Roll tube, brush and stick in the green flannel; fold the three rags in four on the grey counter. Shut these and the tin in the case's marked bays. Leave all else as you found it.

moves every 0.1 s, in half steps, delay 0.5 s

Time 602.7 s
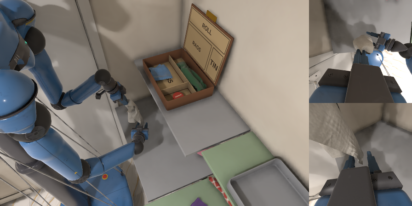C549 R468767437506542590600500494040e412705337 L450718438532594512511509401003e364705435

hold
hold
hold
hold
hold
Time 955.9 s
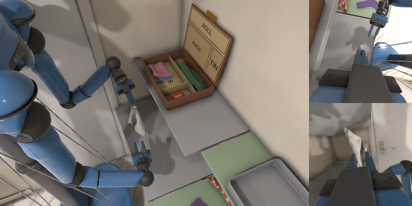C549 R464758399479527594402500479029e406705334 L462712430536582455412515455002e375705436

R487506529501504498500
R492504521
R496504511
hold
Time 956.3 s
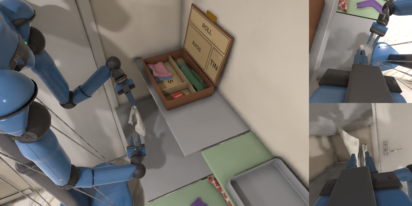C549 R458759411486525596401500485029e401705332 L462712430536582455412515455002e375705436

hold
hold
R498488506
R496476511
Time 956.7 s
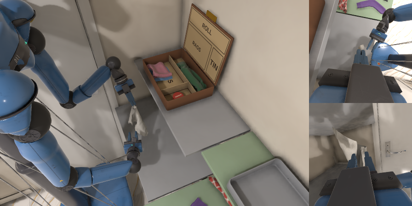C549 R455761418489525596401500489026e401705330 L462712430536582455412515455002e375705436

R492468516502502501500
R489460522
R492460521
R493466517
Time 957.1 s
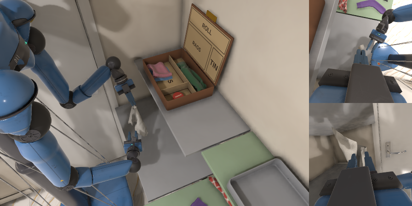C549 R455761418489524596401500489026e401705330 L462712430536582455412515455002e375705436

R495476513
R496484509
R498490506
hold
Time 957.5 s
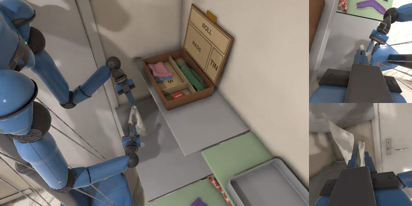C549 R453753422490524597401500489026e398704328 L462712430536582455412515455002e375705436

hold
hold
R500502504499500504500
R500502511499502508500
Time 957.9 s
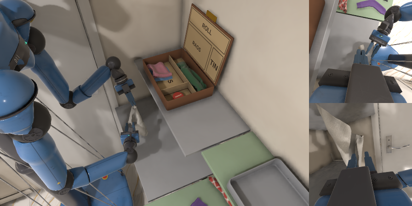C549 R452749425490524597401500489026e397704327 L462712430536582455412515455002e375705436

R499502519498504510500
R496504522498504512500
R494504521499502513500
R493504519500502511500
R492506516
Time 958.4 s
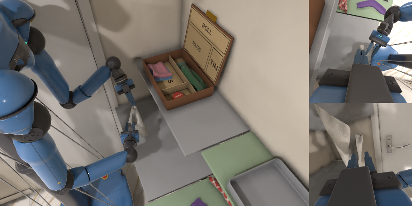C549 R452749426490524596401498490026e397704327 L462712430536582455412515455002e375705436

R490506513
R493504508
R493502506
hold
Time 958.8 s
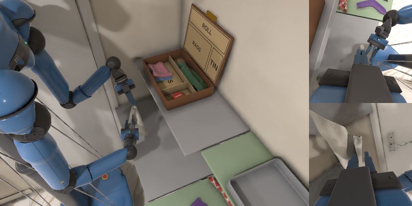C549 R451750430490524597401489492026e400704327 L462712430536582455412515455002e375705436

hold
hold
hold
R499504502
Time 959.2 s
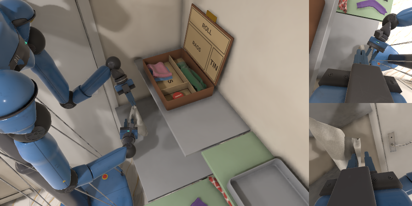C549 R449751433490524597401488493026e401704328 L462712430536582455412515455002e375705436

R499510504499500497500
R500514506500498494500
R500518506500498494500
R498520506500498494500
R498522506500498494500
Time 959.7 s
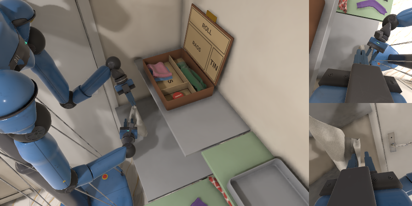C549 R449751433490524597401488493026e401705327 L462712430536582455412515455002e375705436

R500520504500498494500
R500520504501498492500
R499518504
R499516502500500494500
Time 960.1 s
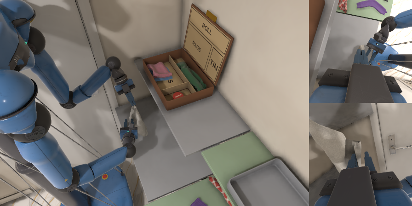C549 R449754434490524597401491492026e402705329 L462712430536582455412515455002e375705436

R499512502
R499508502501498498500
R500504500501498498500
hold
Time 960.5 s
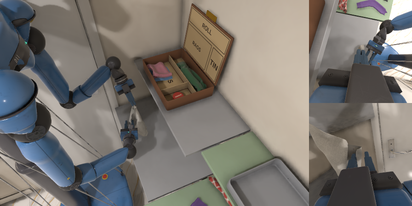C549 R449759436489524596401496490026e405705331 L462712430536582455412515455002e375705436

hold
hold
hold
hold
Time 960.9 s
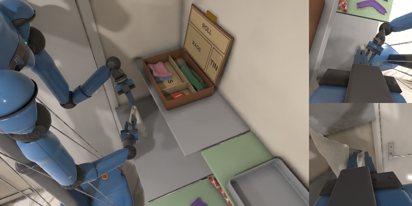C549 R449762436490524597401499489026e406705332 L462712430536582455412515455002e375705436

hold
hold
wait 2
R500500500500500500492
R501502503
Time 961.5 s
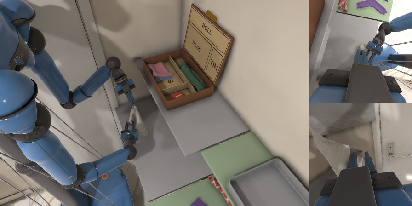C549 R449762436490524597401500489026e406705332 L462712430536582455412515455002e375705436

R503506503500500500487
R505504504
R507500503
hold
hold
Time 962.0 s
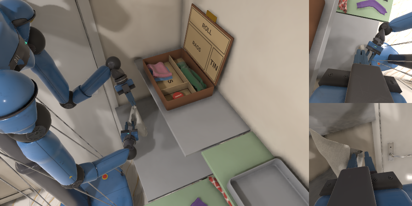C549 R449762436490524597401500489026e406705332 L462712430536582455412515455002e375705436

hold
R500500500500500500494
R500500500500500500494
R500500500500500500494
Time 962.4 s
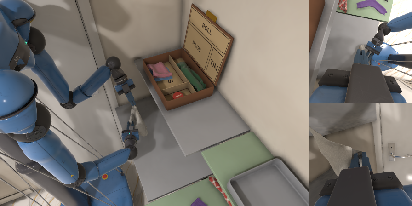C549 R450762437489524597401500489013e408705333 L462712430536582455412515455002e375705436

hold
R500500500500500500495
hold
hold
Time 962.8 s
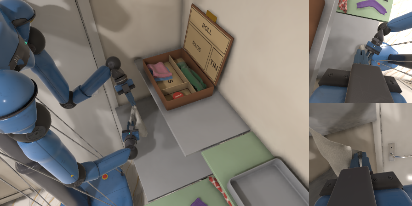C549 R450762437489524597401500489013e408705334 L462712430536582455412515455002e375705436

hold
hold
hold
hold
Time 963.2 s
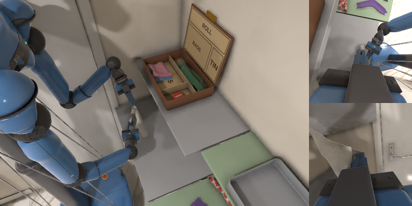C549 R450763437489524597401500489002e408705334 L462712430536582455412515455002e375705436

hold
hold
hold
hold
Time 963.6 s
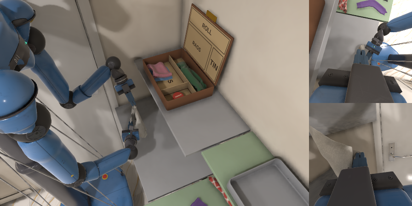C549 R450763437489524597401500489002e408705334 L462712430536582455412515455002e375705436

hold
R507496483492500499500 L497498507
R515494467486498497500 L492500516498500499500
R520490454481496495500 L488500525
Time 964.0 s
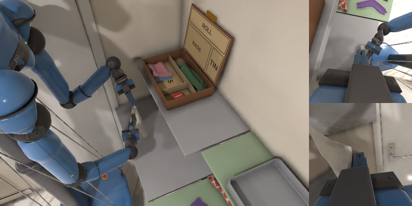C549 R450763437489524597401500489002e408705334 L462712430536582455412515455002e375705436

R522486444474496494500 L487502529498500499500
R524484443472496494500 L487504529498500499500
R525482447472496494500 L488506525498500499500
R523480451471496493500 L490506520496500499500
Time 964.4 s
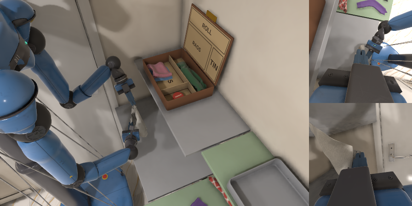C549 R451762434489528595401500489002e407705333 L462712431536581455412515456002e375705436

R522478455471496491500 L492506516496500500500
R520474459473498487500 L492508514496500500500
R520470459473500487500 L492510514
R520468460475500488500 L493514512496502499500
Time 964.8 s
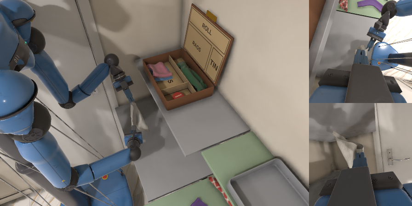C549 R456759423488545588401503486002e401705329 L459713437537580453412515455002e373705436

R520466465475500486500 L494516510
R519464467473500485500 L496516509496500499500
R519462469473502487500 L497518507496500500500
R519462473475502488500 L498520506496500500500
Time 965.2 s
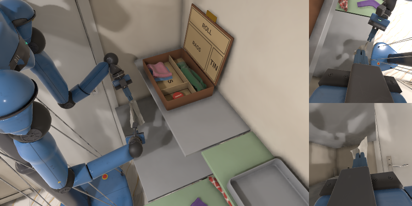C549 R461754412491564576402507483002e398704328 L457715441537578450412513455002e372705436

R518462477475500486500 L499522502494502498500
R516458481477498482500 L501524498493502497500
R515456482477498482500 L502528494490502498500
R515454484477498482500 L502534490487502499500
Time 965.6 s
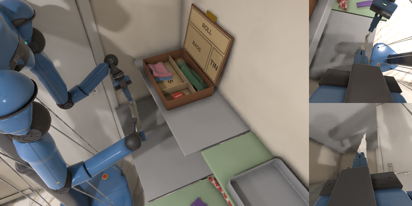C549 R466746405499578562403513482002e397704328 L456718442538576447412512455002e371705435

R514454486477498482500 L504538489487502499500
R513454488477498482500 L505540487488502498500
R513456488479498481500 L506540485488504498500
R512460492481500484500 L508540479484504496500
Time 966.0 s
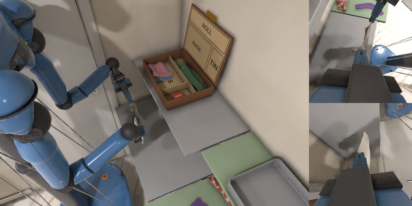C549 R469737400509588547405521479002e400704328 L456724442538573442411511455002e370705435

R509462493484500485500 L511538472481504495500
R508464495488500487500 L515540461478504496500
R507466494490500487500 L518540453478504496500
R506470496491500490500 L519538452481504495500
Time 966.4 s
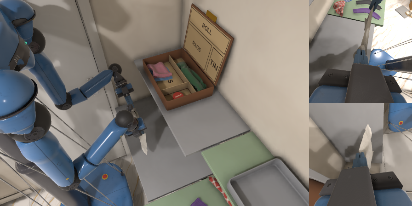C549 R473727397521593531408530473002e404705331 L457732439537566435410507456002e369705434

R505476498491500490500 L518534453482504495500
R503482497492500493500 L514528463486504497500
R503488499496500494500 L510520474492502499500
R500492500 L503510486
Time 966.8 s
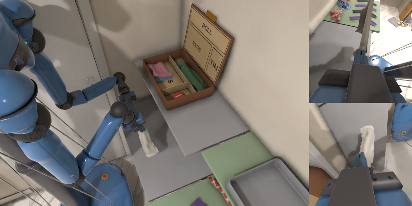C549 R475719396531593521412536469002e408705334 L460741432537553424409504458002e370705435

L500504496500500500500
hold
hold
hold
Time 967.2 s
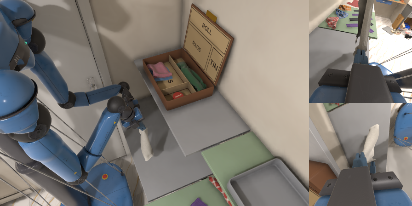C549 R476715395537592515414540467002e410705336 L464747423536542417408502461002e372705436

hold
hold
hold
hold
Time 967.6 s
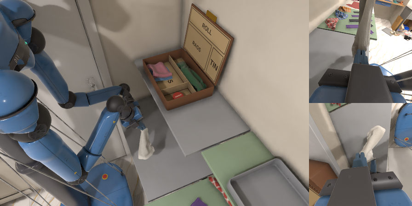C549 R475714395538591514415541467002e410705336 L464748422537540416408502461002e373705436

hold
hold
hold
hold
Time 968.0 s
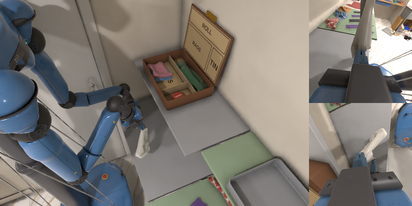C549 R475714395538591514415541467002e410705336 L464748422537540416408502461002e373705436

hold
hold
hold
hold
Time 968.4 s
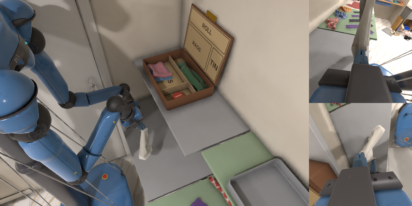C549 R475714395538591514415541467002e410705336 L464748422537540416408502461002e373705436

hold
hold
hold
hold
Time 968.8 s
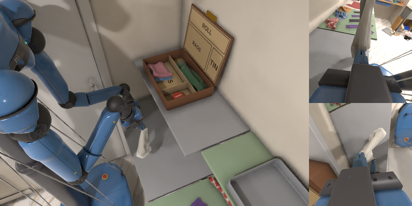C549 R475714395538591514415541467002e410705336 L464748422537540416408502461002e373705436

hold
hold
hold
hold
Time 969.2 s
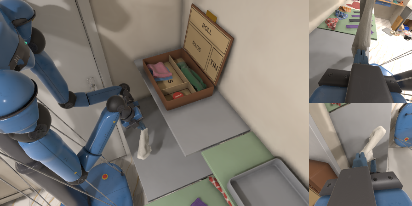C549 R475714395538591514415541467002e410705336 L464748422537540416408502461002e373705436

hold
hold
hold
hold
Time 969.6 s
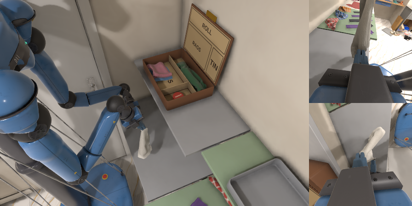C549 R475714395538591514415541467002e410705336 L464748422537540416408502461002e373705436

L501510498500502500526
L501520496497502501531
L500526500494500500500
L496528505493500497535
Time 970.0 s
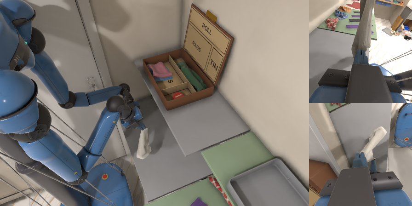C549 R475714395538591514415541467002e410705336 L464748422537540416408502461002e373705436

L494528510493500497500
L493524517491500496520
R500500500 L492520521491500496500
L491516522493500497500
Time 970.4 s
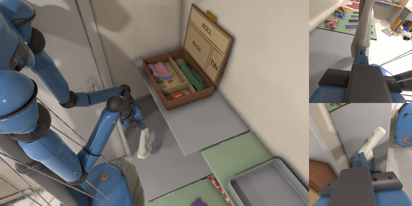C549 R475714395538591514415541467002e410705336 L464750421536538415408501461002e374705437

L492512521494500498500
L494508515496500499500
L497504507498500499500
hold
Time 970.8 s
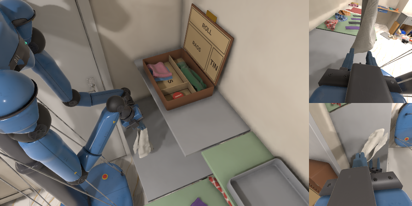C549 R475714395538591515415541467002e410705336 L463756424537531413408501461039e377704439

hold
hold
hold
hold
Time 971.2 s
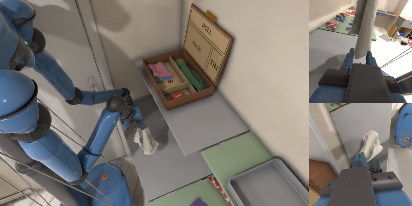C549 R476714395538591515415541467002e410705336 L461759428538527411408501461039e380704442

hold
hold
hold
hold
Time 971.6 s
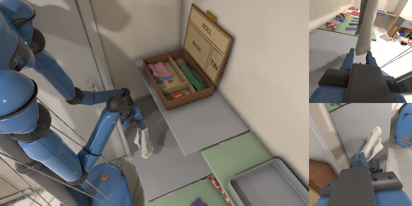C549 R476714395538591515415541467002e410705336 L461759428538527411408501461039e381704442

hold
hold
hold
hold
